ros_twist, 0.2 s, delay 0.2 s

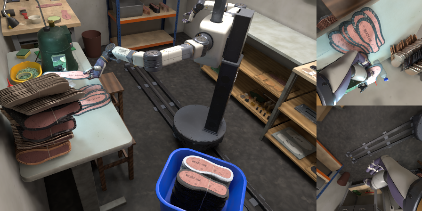R 460 -566 885, 92 -23 -31, -30 7 -95, 21, tips 15 29 124, 21 64 125, 3 65 125, -12 65 122, -28 67 109. L 589 655 905, 37 92 12, 0 -13 99, 0, tips 14 -36 124, 21 -51 126, 4 -52 124, -13 -50 121, -28 -49 109. Base. Camera -265 1539 1706, 30 -70 -65, -89 -45 6

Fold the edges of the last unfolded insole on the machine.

right_twist: {linear: {x: 0.000, y: 0.000, z: 0.000}, angular: {x: 0.00, y: 0.00, z: 0.00}}
right_gripper: {position: 0.021}
right_thumb: {thumb_x: 0.000, thumb_y: 0.000, thumb_z: 0.000}
right_index: {index_x: 0.000, index_y: 0.000, index_z: 0.000}
right_middle: {middle_x: 0.000, middle_y: 0.000, middle_z: 0.000}
right_ring: {ring_x: 0.000, ring_y: 0.000, ring_z: 0.000}
right_little: {little_x: 0.000, little_y: 0.000, little_z: 0.000}
left_twist: {linear: {x: 0.014, y: -0.016, z: -0.001}, angular: {x: 0.00, y: 0.00, z: 0.00}}
left_gripper: {position: 0.001}
left_thumb: {thumb_x: 0.000, thumb_y: 0.000, thumb_z: 0.000}
left_index: {index_x: 0.000, index_y: 0.000, index_z: 0.000}
left_middle: {middle_x: 0.000, middle_y: 0.000, middle_z: 0.000}
left_ring: {ring_x: 0.000, ring_y: 0.000, ring_z: 0.000}
left_little: {little_x: 0.000, little_y: 0.000, little_z: 0.000}
cmd_vel: {linear: {x: 0.000, y: 0.000}, angular: {z: 0.00}}
